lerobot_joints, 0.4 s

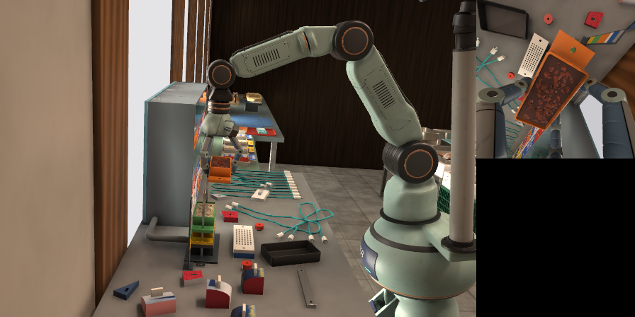R joints -4 20 85 0 66 4, 512 40 241, 0 1 -100, 100 1 0, 71, tips 0 -48 147, 36 20 146, -35 21 147. Torso joints 245. Base. Camera 468 1254 577, -1 -97 -25, -100 0 7
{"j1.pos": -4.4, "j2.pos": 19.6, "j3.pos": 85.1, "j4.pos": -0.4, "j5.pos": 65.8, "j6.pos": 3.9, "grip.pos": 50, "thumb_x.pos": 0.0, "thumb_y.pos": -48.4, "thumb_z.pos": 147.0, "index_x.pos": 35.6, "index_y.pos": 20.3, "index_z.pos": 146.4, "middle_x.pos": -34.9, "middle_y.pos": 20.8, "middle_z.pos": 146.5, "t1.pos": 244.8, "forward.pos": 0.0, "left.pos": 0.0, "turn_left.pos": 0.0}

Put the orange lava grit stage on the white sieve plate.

{"j1.pos": -1.5, "j2.pos": 16.7, "j3.pos": 103.0, "j4.pos": 0.3, "j5.pos": 51.5, "j6.pos": 0.6, "grip.pos": 39, "thumb_x.pos": 0.0, "thumb_y.pos": -34.6, "thumb_z.pos": 144.6, "index_x.pos": 31.3, "index_y.pos": 10.7, "index_z.pos": 144.5, "middle_x.pos": -32.9, "middle_y.pos": 11.8, "middle_z.pos": 144.5, "t1.pos": 244.7, "forward.pos": -0.1, "left.pos": -0.2, "turn_left.pos": 0.0}
